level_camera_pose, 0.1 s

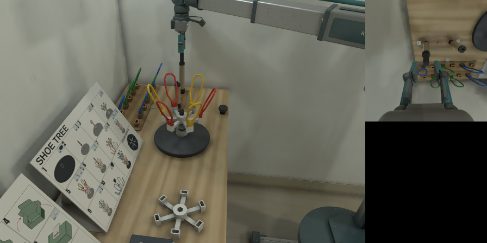R -6 499 1278, 0 100 0, -14 0 -99, 36. Base. Camera 749, 0 59 81, 100 1 0
R498625569500600500486500401036 B500500500

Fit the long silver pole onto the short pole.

R498629569500600500486500401036
